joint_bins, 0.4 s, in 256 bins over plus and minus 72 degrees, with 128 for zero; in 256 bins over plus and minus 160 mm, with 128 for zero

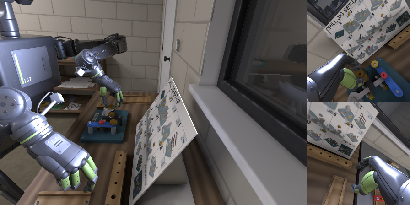R joints 117 70 -122 110 -111 53 -133, 504 -341 122, -1 0 -100, 100 0 -1, 50, tips 15 14 124, 24 79 125, 6 79 125, -10 41 66, -21 39 59. L joints 98 25 -97 124 59 -94 108, 418 43 129, -1 0 -100, -99 -15 1, 22, tips 15 -26 124, 23 -63 126, 6 -64 125, -11 -42 56, -22 -42 51. Torso joints 422. Base. Camera 730 -585 478, -17 89 -43, 98 21 6

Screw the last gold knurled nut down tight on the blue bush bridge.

128 128 128 128 128 128 128 134 128 128 128 128 128 128 128 128 128 128 128 128 128 128 128 137 108 122 120 146 116 167 20 128 128 128 128 128 128 128 128 128 128 128 128 128 128 128 128 128 128 128
